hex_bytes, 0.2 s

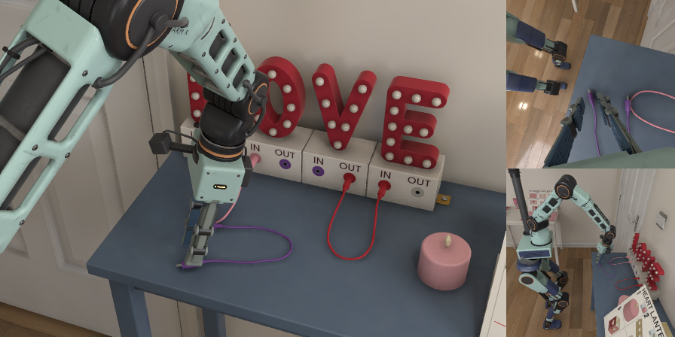R -112 770 784, -27 96 -5, -18 0 98, 30. Camera 817, -2 62 78, 100 3 0

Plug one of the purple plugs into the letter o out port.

7F97FE81F800800800C87
